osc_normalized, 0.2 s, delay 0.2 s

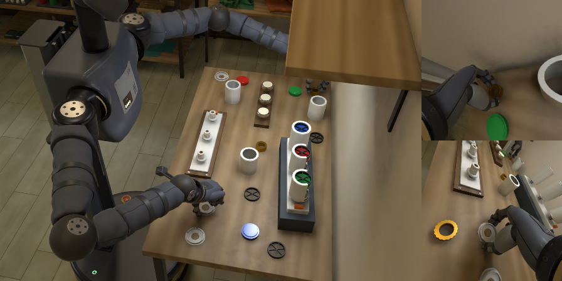R 401 -185 14, 1 0 -100, 50 87 1, 51, tips 14 11 124, 24 77 125, 6 77 125, -10 41 66, -22 39 60. L 703 448 20, 0 1 -100, -86 -50 0, 32, tips 14 -23 125, 24 -70 126, 7 -70 125, -10 -40 66, -22 -39 60. Base. Camera 572 -934 1075, -14 69 -71, 98 21 0

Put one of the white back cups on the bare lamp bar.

[0.000, 0.000, 0.000, 0.000, 0.000, 0.000, 0.31, 0.000, 0.000, 0.000, 0.000, 0.000, 0.000, 0.000, -0.008, 0.002, 0.000, 0.000, -0.016, 0.001, 0.000, -0.008, 0.000, 0.000, 0.000, 0.000, 0.000, 0.000, 0.72, -0.002, -0.008, 0.001, -0.002, 0.022, -0.006, 0.005, 0.017, -0.007, 0.000, 0.000, -0.016, 0.003, 0.000, -0.014, 0.000, 0.000, 0.000]
